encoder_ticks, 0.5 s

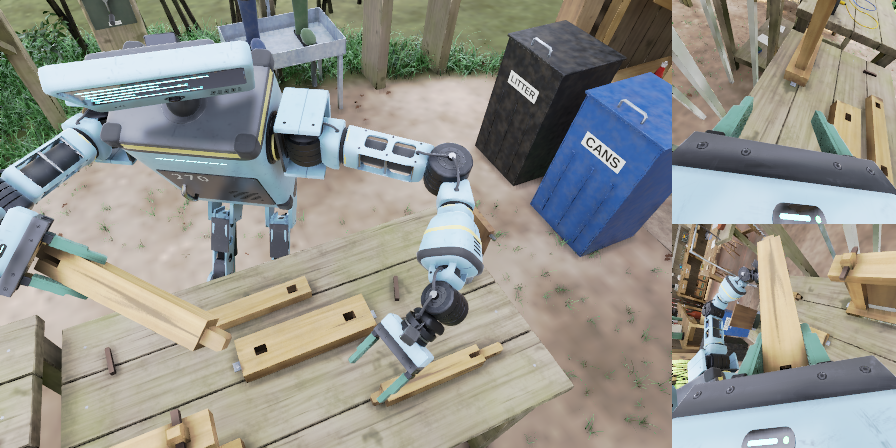R joints 122 11 -46 64 -72 91 6, 550 24 551, -7 79 -61, 81 -31 -50, 45. L joints 106 86 -92 92 -38 44 -70, 536 451 243, 57 -62 -54, -74 -68 0, 82. Torso joints 414. Base. Camera 824 435 1071, -62 -10 -78, -14 99 -1
3430,2175,1522,2777,1229,3079,2121,45,3257,3025,1006,3092,1621,2544,1252,82,414,0,0,2048

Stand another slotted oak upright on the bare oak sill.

3428,2177,1524,2782,1230,3075,2120,35,3204,3010,996,2921,1577,2732,1121,82,414,0,0,2048
